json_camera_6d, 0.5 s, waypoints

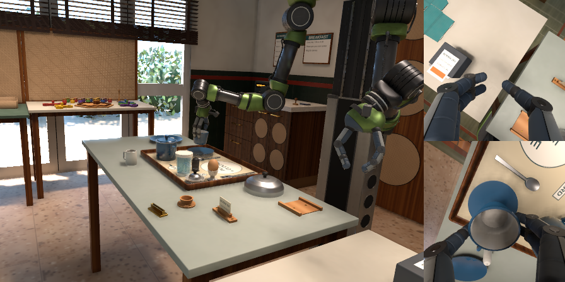R -55 -36 1650, -13 96 24, -39 17 -90, 66, tips 0 -41 145, 12 42 146, -12 41 147. L 349 56 794, -25 95 -16, -86 -15 48, 26, tips 0 22 145, 12 -21 146, -12 -21 147. Base. Camera 448, 5 -97 -23
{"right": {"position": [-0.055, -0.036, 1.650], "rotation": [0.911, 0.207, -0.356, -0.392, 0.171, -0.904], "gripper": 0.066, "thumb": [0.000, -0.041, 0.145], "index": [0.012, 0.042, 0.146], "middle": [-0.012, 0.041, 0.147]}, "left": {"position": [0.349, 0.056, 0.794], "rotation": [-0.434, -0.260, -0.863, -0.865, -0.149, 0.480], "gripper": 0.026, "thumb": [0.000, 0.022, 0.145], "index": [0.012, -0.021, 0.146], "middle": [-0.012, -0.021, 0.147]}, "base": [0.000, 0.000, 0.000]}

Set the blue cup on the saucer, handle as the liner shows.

{"right": {"position": [-0.054, -0.019, 1.656], "rotation": [0.926, 0.129, -0.355, -0.375, 0.195, -0.906], "gripper": 0.051, "thumb": [0.000, -0.032, 0.145], "index": [0.012, 0.034, 0.146], "middle": [-0.012, 0.034, 0.146]}, "left": {"position": [0.349, 0.056, 0.794], "rotation": [-0.434, -0.259, -0.863, -0.865, -0.150, 0.479], "gripper": 0.026, "thumb": [0.000, 0.022, 0.145], "index": [0.012, -0.022, 0.146], "middle": [-0.012, -0.021, 0.147]}, "base": [0.000, 0.000, 0.000]}
